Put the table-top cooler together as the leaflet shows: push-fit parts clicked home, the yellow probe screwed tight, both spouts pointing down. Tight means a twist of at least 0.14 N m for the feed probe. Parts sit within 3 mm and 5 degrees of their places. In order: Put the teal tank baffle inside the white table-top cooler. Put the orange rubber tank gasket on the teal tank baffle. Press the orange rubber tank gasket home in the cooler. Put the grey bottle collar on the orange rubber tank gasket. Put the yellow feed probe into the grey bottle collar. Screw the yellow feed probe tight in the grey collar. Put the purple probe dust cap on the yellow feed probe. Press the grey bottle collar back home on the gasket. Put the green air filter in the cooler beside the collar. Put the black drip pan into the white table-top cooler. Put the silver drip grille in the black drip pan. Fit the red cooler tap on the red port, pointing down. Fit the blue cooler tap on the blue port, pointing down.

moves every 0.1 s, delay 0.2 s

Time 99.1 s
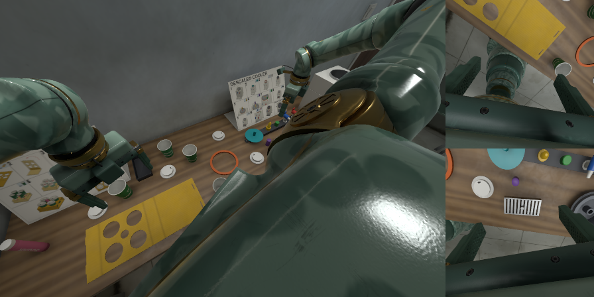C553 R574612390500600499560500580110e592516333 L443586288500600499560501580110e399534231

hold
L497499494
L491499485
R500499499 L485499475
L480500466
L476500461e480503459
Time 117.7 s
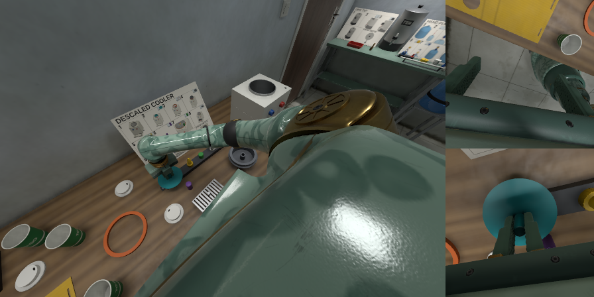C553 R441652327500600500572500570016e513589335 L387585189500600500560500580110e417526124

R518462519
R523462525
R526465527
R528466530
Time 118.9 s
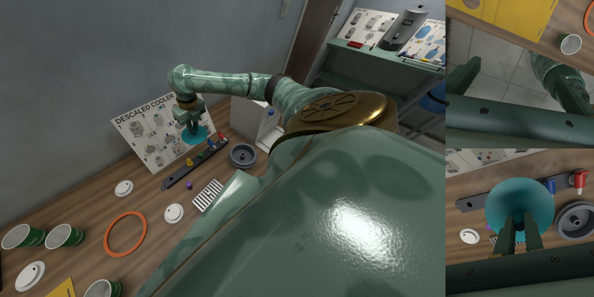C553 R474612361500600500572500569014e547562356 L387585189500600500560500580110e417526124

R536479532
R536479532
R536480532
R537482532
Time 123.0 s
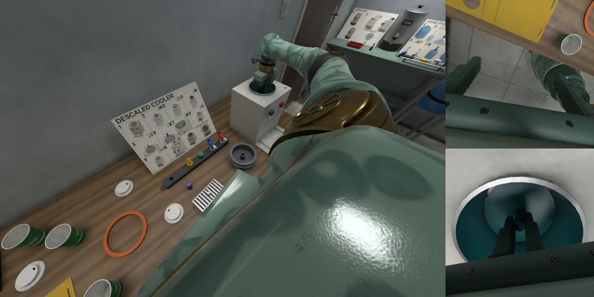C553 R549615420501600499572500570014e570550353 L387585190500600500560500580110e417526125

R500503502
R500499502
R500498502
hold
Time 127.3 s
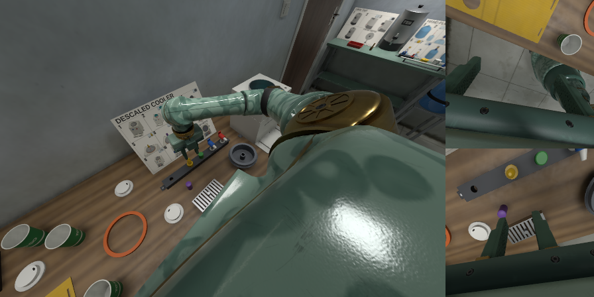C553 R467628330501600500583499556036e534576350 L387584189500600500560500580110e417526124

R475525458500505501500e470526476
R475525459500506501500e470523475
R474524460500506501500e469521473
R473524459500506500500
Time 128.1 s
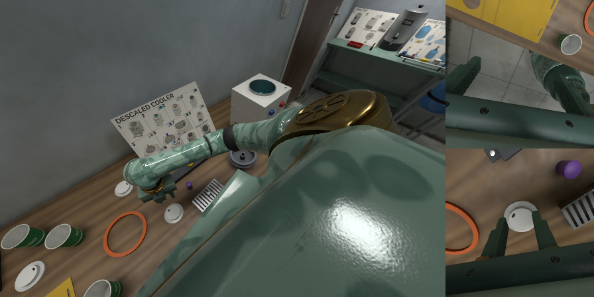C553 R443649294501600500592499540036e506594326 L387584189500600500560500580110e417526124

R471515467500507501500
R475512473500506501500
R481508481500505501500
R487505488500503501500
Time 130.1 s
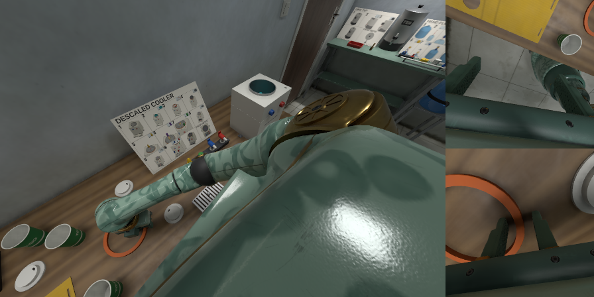C553 R424667276500600500597500526032e490595304 L387584189500600500560500580110e417526124

hold
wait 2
R503490503500499500500
R506481508
R514479519500498500500
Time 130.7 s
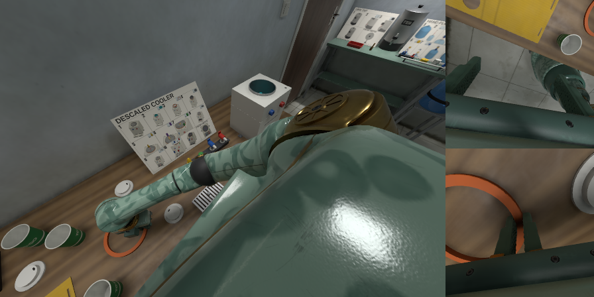C553 R424666276500600500596500526012e490595305 L387584189500600500560500580110e417526124

R522479530500497500500
R527479537500496500500
R529478540500496499500
R530478540500496499500
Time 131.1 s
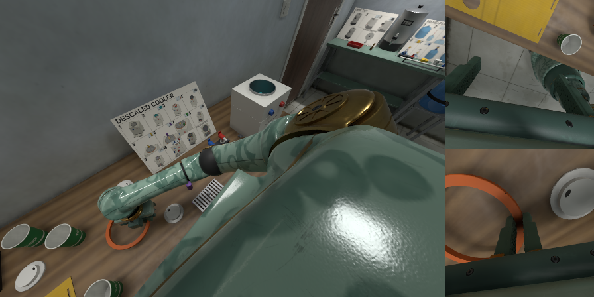C553 R431657286499600500595501530012e500596318 L387584189500600500560500580110e417526124

R529479540500496499500
R529479541500496499500
R529479541500496499500
R529479541500495500500
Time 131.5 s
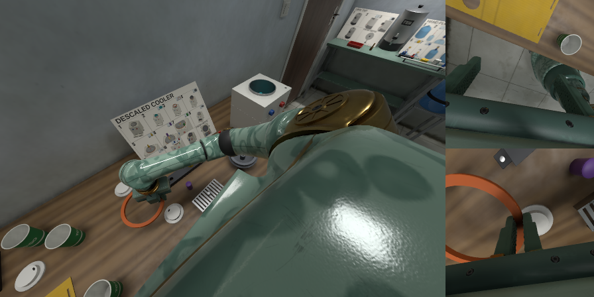C553 R444648303499600500593501536012e513591333 L387584189500600500560500580110e417526124

R529479541500495500500
R530479542500495499500
R529480542500495499500
R528480542500495500500
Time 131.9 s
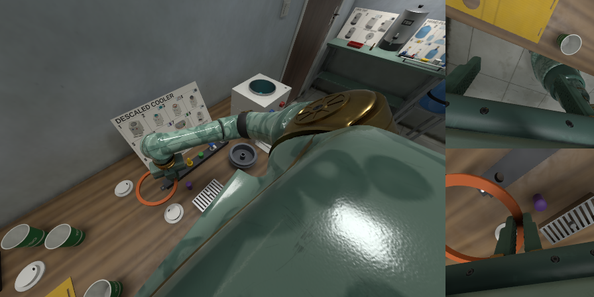C553 R456639321499600500591501542012e528583345 L387584189500600500560500580110e417526124

R529479542500496500500
R529479541500496500500
R528479542501495500500
R527480541501495499500
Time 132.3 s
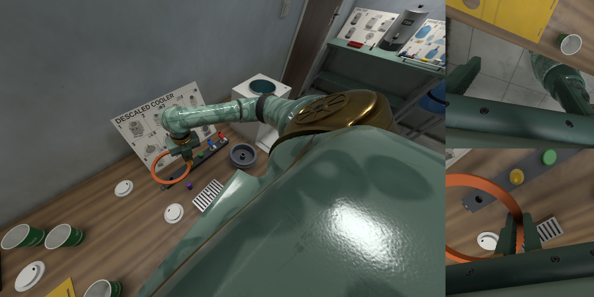C553 R468630339499600500587501549012e543573351 L387584189500600500560500580110e417526124

R527480541500495499500
R527480541500495500500
R528480542500494500500
R528480542500494500500
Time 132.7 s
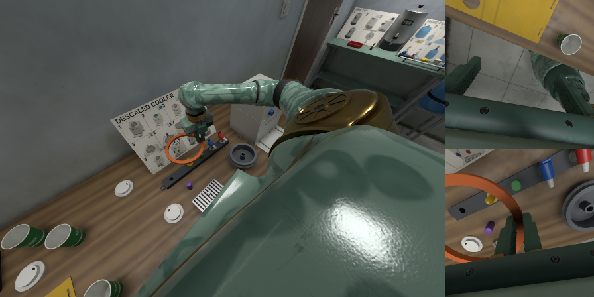C553 R480622357500600500583500556012e554563354 L387584189500600500560500580110e417526124

R527480542501495500500
R527480542501495500500
R527480542501494500500
R527480541500494500500
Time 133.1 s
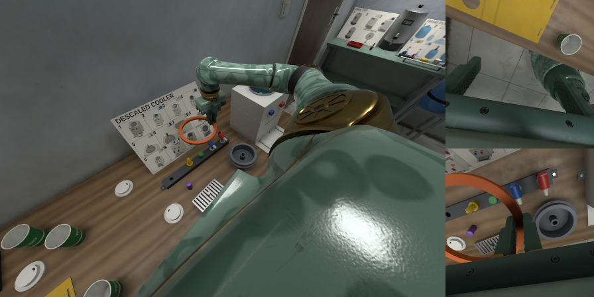C553 R492613376499600500578501563012e562555354 L387584189500600500560500580110e417526124

R528480541500494500500
R528479541501494500500
R528480540501494499500
R529480539501494499500
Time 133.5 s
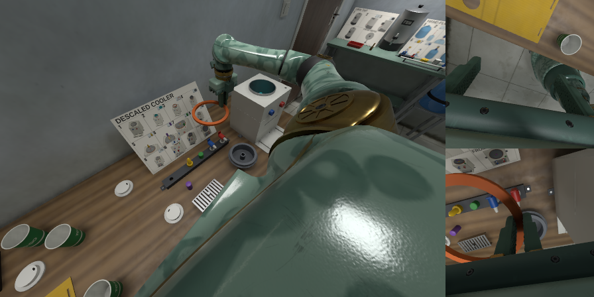C553 R504605394499600499572501570012e565551354 L387584189500600500560500580110e417526124

R529481537501494500500
R527482532501495500500
R524485526501496499500
R517489518501497499500
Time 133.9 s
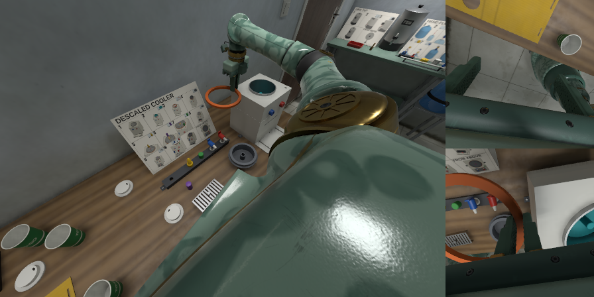C553 R516596411499600499565501576012e562549355 L387584189500600500560500580110e417526124

R511493512501498500500
R506496507
hold
hold
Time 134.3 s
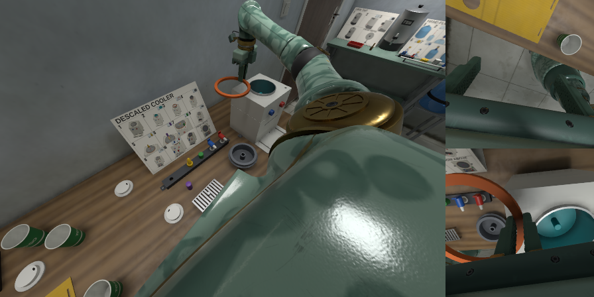C553 R523592418499600500561501579012e559548356 L387584189500600500560500580110e417526124

R500500499
B500499499
B499493492
B498482481
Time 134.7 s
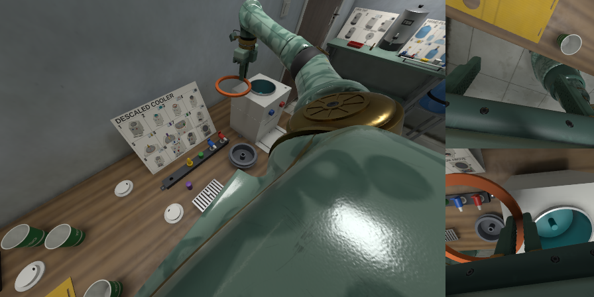C553 R523592418500600500561500579012e560548356 L387584189500600500560500580110e417526124

B497472470
B497466463
R502501501499499500500 B497466463
B497471469
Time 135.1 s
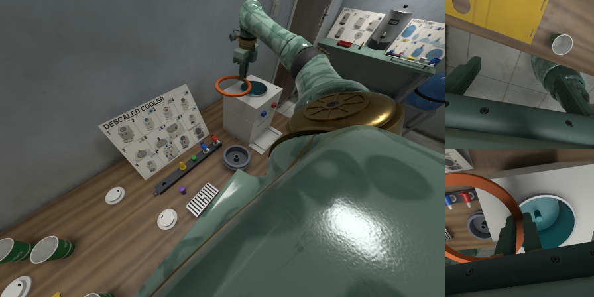C553 R523592419500600500562500579012e563548357 L387584189500600500560500580110e417526127

R498498497500500500500 B498481479
B499492491
hold
hold
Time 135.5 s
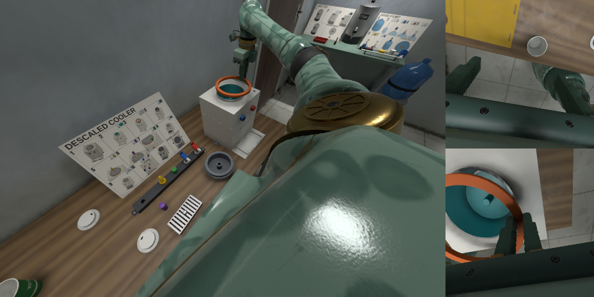C553 R523592418499600499561501579012e558548356 L386584189500600499560501580110e417526123

R500499500
hold
hold
hold
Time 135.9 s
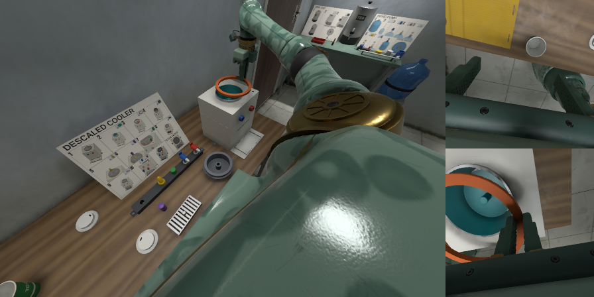C553 R523592418500600499561501579012e559548356 L387584189500600500560500580110e417526124

R493504502502500498500
R488510506503500497500
R488512506503499497500
R491510505503499498500
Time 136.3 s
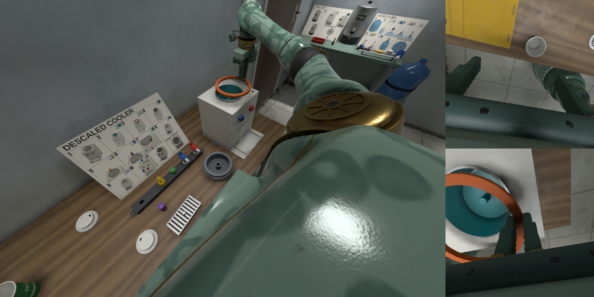C553 R521593419501600501561498579012e556550357 L387584189500600500560500580110e417526124

R495508502502500499500
R499507501
R500506501
R501504501
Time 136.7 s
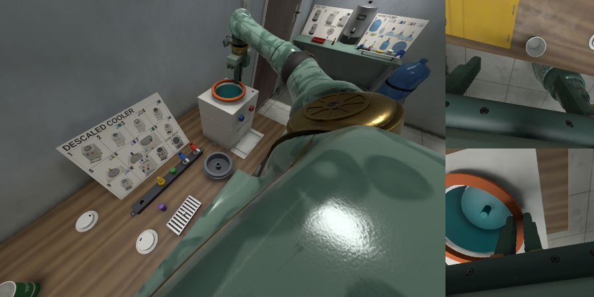C553 R518598421504600504561494579012e553552357 L387584189500600500560500580110e417526124

R501503501
R501504501
R501504501
hold
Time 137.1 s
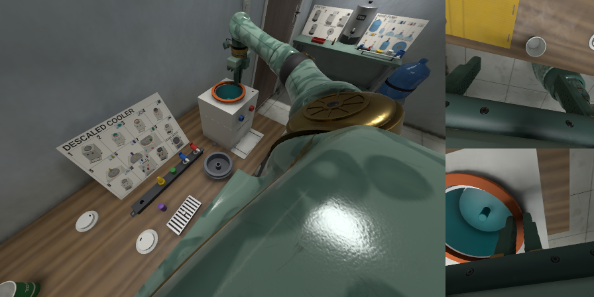C553 R518600422504600503561495579012e553552357 L387584189500600500560500580110e417526124

hold
R501494501
R501487501
R502488501500500502500
